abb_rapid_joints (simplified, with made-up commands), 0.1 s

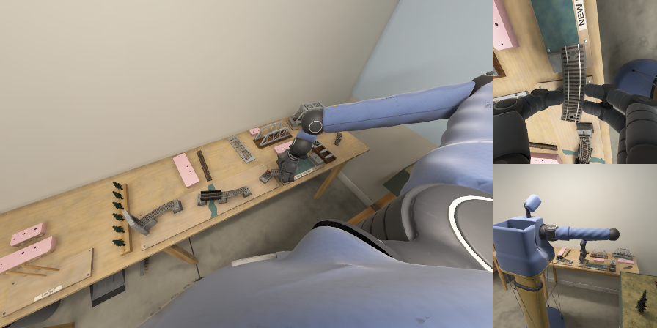R joints 89 73 -115 132 -59 -26 -28, 528 -387 113, 22 6 -97, -96 18 -21, 28, tips 0 -27 159, 15 23 160, -15 23 160. Torso joints 913. Base. Head -21 52. Camera 125 -36 835, 57 -22 -79, -36 -93 0
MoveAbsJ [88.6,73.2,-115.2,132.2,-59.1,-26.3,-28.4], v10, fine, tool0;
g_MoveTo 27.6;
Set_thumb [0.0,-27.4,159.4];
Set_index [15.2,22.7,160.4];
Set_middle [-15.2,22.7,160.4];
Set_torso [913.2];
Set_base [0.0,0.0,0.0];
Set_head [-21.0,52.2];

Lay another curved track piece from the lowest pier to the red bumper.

MoveAbsJ [87.2,64.8,-112.6,130.4,-65.6,-20.0,-29.4], v400, fine, tool0;
g_MoveTo 12.7;
Set_thumb [0.0,-17.4,154.3];
Set_index [15.2,15.7,157.4];
Set_middle [-15.2,13.7,155.4];
Set_head [-20.9,52.2];
